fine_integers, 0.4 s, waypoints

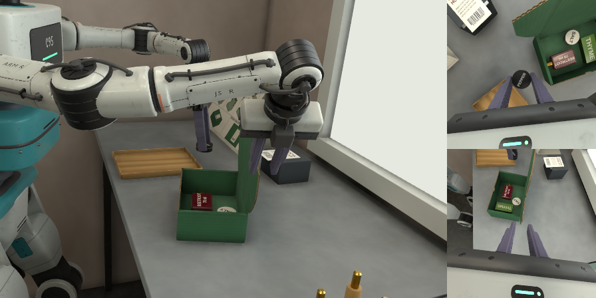R 617 -251 229, -1 56 -83, 100 4 2, 30. L 516 148 123, 16 -3 -99, -20 -98 0, 47. Base. Camera 473 -989 536, 8 93 -35, 99 -6 8
61675,-25111,22875,-18397,-19292,-5775,3000,51621,14763,12264,30995,-3197,2566,4697,0,0,0

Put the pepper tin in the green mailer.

61657,-25114,22884,-18385,-19282,-5783,3000,56866,3502,11156,31256,-604,2821,4314,4,-9,-1
